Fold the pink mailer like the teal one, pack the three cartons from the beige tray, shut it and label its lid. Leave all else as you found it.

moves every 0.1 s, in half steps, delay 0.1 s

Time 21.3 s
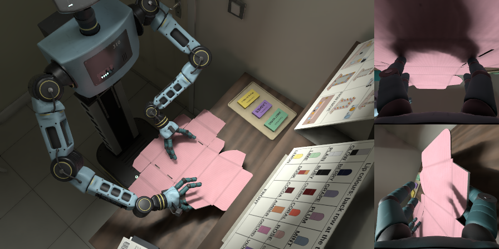C563 R500801330587534535494579439080t519453631i519548631m481550631r481453631e387755341 L487821387558564450565501576112t518567631i519435631m481434631r481566631e506747456

R478480530475472480500t500518499i500469496m500469497r500528496
R476482530475472480500t500496500i500506500m500504500r500491500 Lt503498500
R476482530477474480500i500519500m500514500
R474486530477474480500t500489500i500524500m500518499 Lt503498500i500497499
R474486528479474479500i500516499m500511499
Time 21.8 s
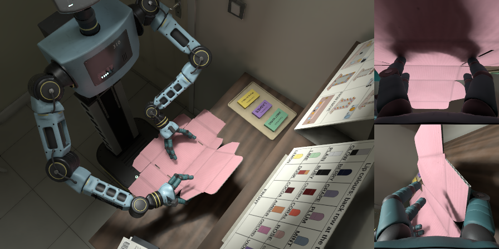C563 R494797336583529548521563425066t519459631i519541631m481542631r481462632e382756342 L487821387558564450565500576112t518566631i519434631m481434631r481566631e506747456

R468486528472472478500t500501500i500507500m500504500r500499500
R460484535466466472500t500501500i500501500m500499500
R451484541456464471500t500503500i500494501m500495501r500504500e463494492 Lt503499501
R445486546450464471500t500511499i500478501m500480500r500516498e455488489
R443490544446466474500t500517498i500467499m500470498r500526496
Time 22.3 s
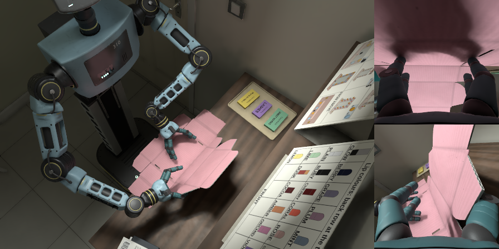C563 R485794343576527559548537421076t519459631i519552630m481548631r481460631e376755341 L487821387558564449565500576112t519566631i519434631m481434631r481566631e506747456

R443494544444466474500t500522496i500459494m500461493r500534491 Lt503498501
R443500542446468476500t500496501i500499500m500499500r500493501
R443506540450470475500i500512501m500511501r500482503
R443510540452474473500t500489502i500515502r500481504
R445516540454478473500t500497500i500508500m500509500r500492501
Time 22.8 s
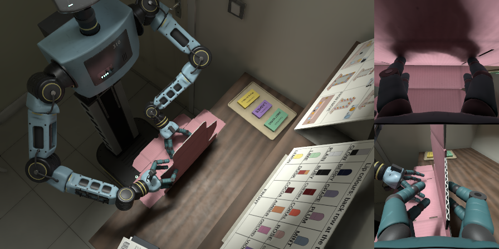C563 R474793351569537562568499426045t519468631i519529631m481531631r481473630e366753340 L487821387558564450565500576112t519566631i519434631m481434631r481566631e506747456

R447522540454482471500t500501500i500502500m500503500r500498500
R449528540454482473500t500501500i500499500m500498500
R448534538454482473500i500497500m500496500
R450540537456480475500i500496500
R452546533456480475500i500495500m500497500
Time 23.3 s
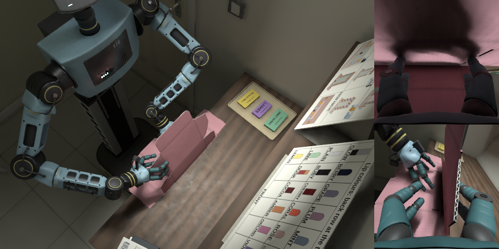C563 R463798359569544558573461444056t519466631i519538631m481537631r481466631e354751342 L487821387558564450565500576112t519566631i519434631m481434631r481566631e506747456

R454550531456480477500i500495500m500497500e467494514
R464542525463484481500i500495500m500497500
R479526515 Li500497498
Ri500496500
R498504502498498500500
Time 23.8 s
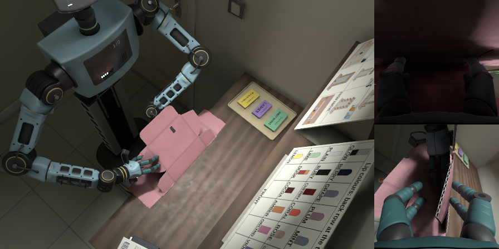C563 R454807365569548553570436468054t519466631i519536631m481534631r481466631e347750345 L487821387558564450565500576112t519566631i519434631m481434631r481566631e506747455

Ri500495499
Ri500494499
R510488495510504505500m500498499 Li500498500
R525468484527512514500
R542452473542518523500t500499500m500500499r500499500
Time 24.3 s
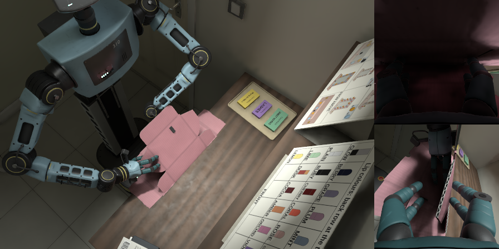C563 R454807365569549554570436468053t519466631i519535631m481534631r481466631e347750345 L487821387559564450565500576112t519566631i519434630m481434631r481566631e506747455

R550452466546520527500i500497500m500502500
R552456466546518527500
R550462468544518525500i500499500
R550466466544518525500t500496500i500505500m500504500r500496500
R550474466544518525500i500506500
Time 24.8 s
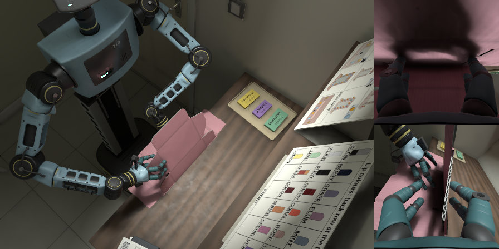C563 R464798358568543559573464442050t519465631i519531631m481534631r481465631e356751342 L487821387558564450565500576112t519566631i519434631m481434631r481566631e506747456

R552478464546520525500i500506500
R552482464544520525500i500504500
R552486466546522525500t500496500i500506500m500505500r500496500 L504500500506498506500
R552494466546524525500 L510482495513498515500e522470500
R552500468548528525500i500503500 L517476489530498534500
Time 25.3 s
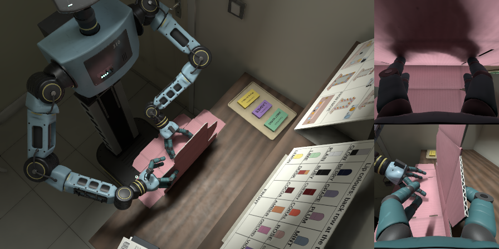C563 R476793350569535563566504425065t519460631i519540631m481539631r481460631e370754340 L487821387558566451565499576112t519565631i519433631m481434631r481566631e507745456

R552502468548528523500e552508502 L525480482548500555500t501500500i500501500
R529502460544528521500t500489500i500511500m500512500r500488500 L527494480563500574500t498501500
R490504443535524518500t500489500 L529502478570500583500
R451510425519514515500m500509500 L522510476562498578500
R426514413499498512500 L512518477544500561500
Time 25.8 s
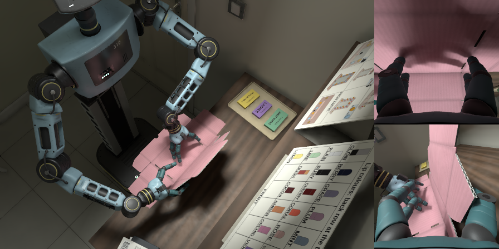C563 R483794342575527560550536421083t519450631i519549631m481549631r481451631e376755341 L492821385528594480565497576112t520566632i519433631m481434631r481566631e512736455

R426518419478478507500 L503528486527500538500
R440518440458462503500 L502530496
R457518463444450498500 L502524502
R471518480437444494500 L500516504t499500500
R477518486435442494500
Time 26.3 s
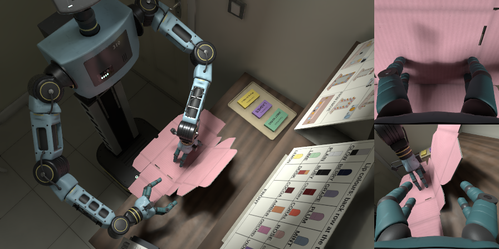C563 R469797327565540565559527424089t519447631i519553631m481553631r481447631e377750336 L493825382500600500565500576112t519567631i519434631m481434631r481566631e509737450

R481518485435442494500 Lt499499500i500501501
R481518485435442494500e519470481
R479518487437442494500e509470481
R479518487437442494500
R479518489437444494500 Lr500498501
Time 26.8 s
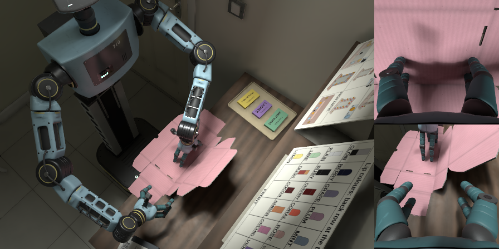C563 R464802323540568562587492452089t519447631i519553631m481553631r481447631e383744333 L493825382500600500565500576112t519567631i519434631m481434631r481567631e509737449

R479518489437444494500
R479518489437444494500 Lt499498501
R479518489437444494500 Lm500500499
R481520489439442494500
R487522487442440496500
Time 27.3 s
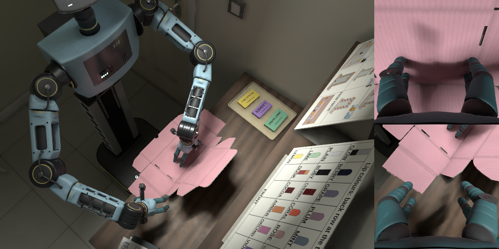C563 R459807320523590537597476499089t519447631i519553631m481553631r481447631e379740330 L493825382500600500565500576112t519567631i519434631m481434631r481567631e509737449

R495526482448436498500 Lt500497500r500497501
R514532475458432503500 Li500502500
R542540465473426512500 Lt500497501m500501501
R559542460485430519500 Lm500501501
R564538464493438521500 Li500502501
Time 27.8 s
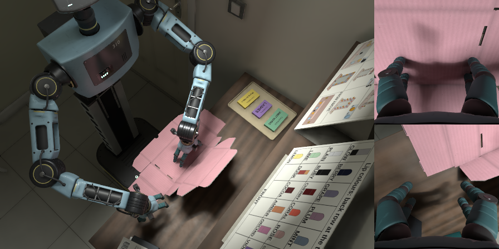C563 R460814314510599512581485557089t519447631i519553631m481553631r481447631e389740331 L493825382500600500565500576112t519566630i519433630m481434630r481567631e508737449

R548526475497456516500 Lm500501501
R527512488499474510500 Lt499497502r500497502
R510504497498490504500 Li500503502
L500514504r500497502
R500500500 Lm500502501
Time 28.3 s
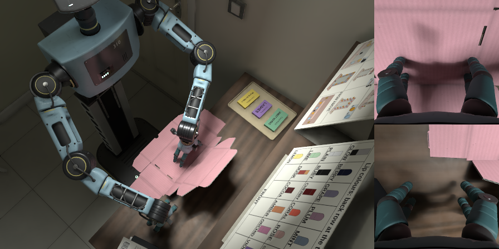C563 R468819309498599511565493576089t519447631i519553631m481553631r481447631e404740336 L493825382500600500565500576112t519566631i519433631m481433631r481567631e508737449

Lr500496501
hold
R504502504 Li500503501
R519510513 Lm500502501
R536518524
R545520535
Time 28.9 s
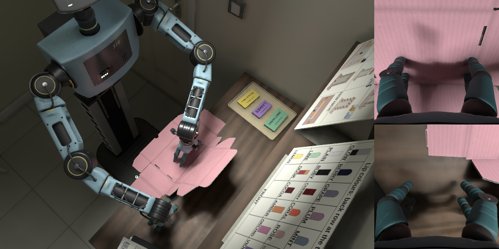C563 R469820310498599511565493576089t519447631i519553631m481553631r481447631e405740337 L493825382500600500565500576112t518566631i519433631m481433631r481566631e509737449

R539512539 Li500504501
R508498536498500498500 Lt500497500
R476486526
R453480523496500496500e409498456
R448478530496500494500 Lm500503501
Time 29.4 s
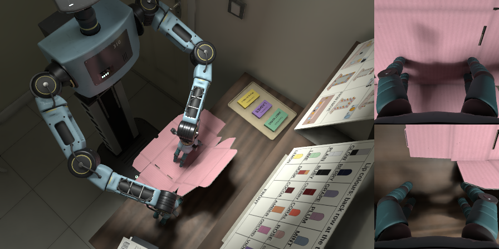C563 R471820317499600509565494576089t519447631i519553631m481553631r481447631e403742337 L493825382500600500565500576112t519566630i519433630m481433631r481566631e509737449

R453480543496500494500
R460480555496500494500 Li500504502
R473484568498500494500 Lt499497502m500503502
R485488573498500494500i500501500
R491494571498500494500 Li500505502
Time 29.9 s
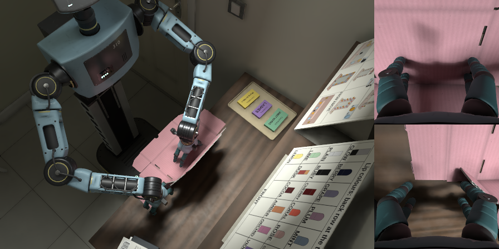C563 R463816328504600505565493576089t519447631i519552631m481553631r481447631e388741332 L493825382500600500565500576112t518566631i519434631m481434631r481566631e509737449

R492502561498500496500i500502500
R494504555498500496500
R494506553498500496500m500502500 Lt500496502m500503501
R500498554496500494500
R506492554494500494500 Lr500495502
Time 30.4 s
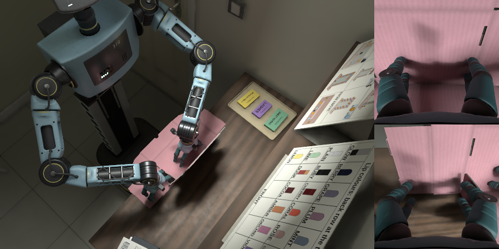C563 R462816340508600503565493576090t519447631i519553631m481553631r481447631e384743332 L493825382500600500565500576112t518566631i519434631m481434632r481566631e509737449

R507490542496500494500 Lm500503500
R502494522
R478498494i500499500 Lt500496501
R448500474500500500500
R414500470496500494500m500503499
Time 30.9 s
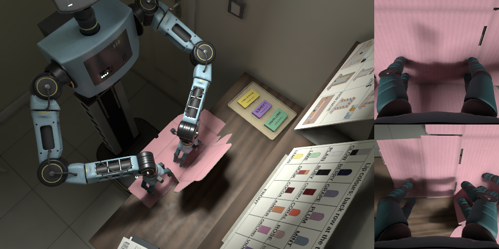C563 R460815344510599501565493576090t519447631i519553631m481552631r481447631e383743332 L493825382500600500565500576112t519566631i519434631m481434630r481566631e508737449

R388502478489502489500 Lm500504502
R368504507480502477500m500501500
R360506536474504470500
R364508565463504460500m500499500
R381512582457502455500 Li500505502
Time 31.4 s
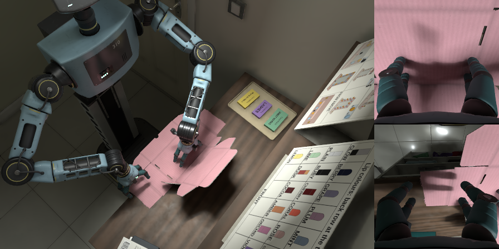C563 R435816343524596488565493576090t519447631i519553631m481554631r481447631e357735331 L493825382500600500565500576112t519566631i519434631m481434631r481566631e509737449

R416520594449500451500
R453528599442500450500e479568546
R483532601438500450500
R501536602436500450500 Lm500504502
R519540605439500452500 Lt499496501
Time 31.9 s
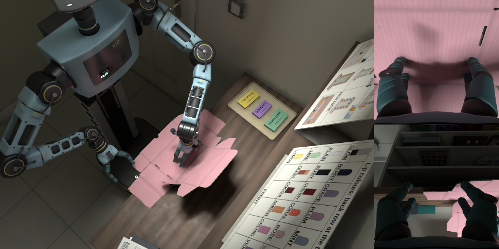C563 R421821362553571454564501577090t519447631i519553631m481553631r481447631e344740340 L493825382500600500565500576112t519566631i519434631m481434631r481566631e508737449

R539546604445500458500
R566540582462500471500 Lr500495503
R584532552
R581516514
R566506493e540518505 Lt500497502r500495502
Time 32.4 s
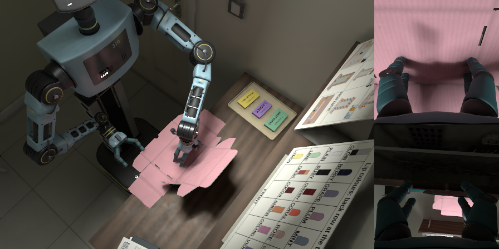C563 R432829378567540437566508575090t519447631i519553631m481553631r481447631e355766360 L493825382500600500565500576112t518566631i519434631m481434631r481566632e508737449

R539500487 Li500506503
Lr500495501
Li500506502
Rm500501500
hold
R502498500
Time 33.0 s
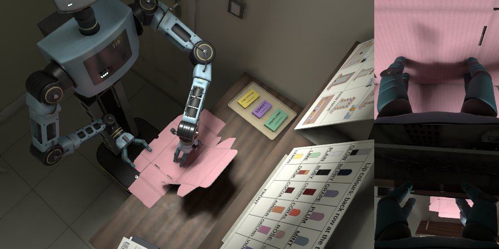C563 R438829377567540437565508575090t519447631i519553631m481553631r481447631e360768361 L493825382500600500565500576112t518566632i519434631m481434631r481566631e508737449

R500488502m500501501 Lt501497501
R498472504500498502500
R498452502500494502500 Lm500505501
R502438498502492502500m500499500
R509434489502492500500
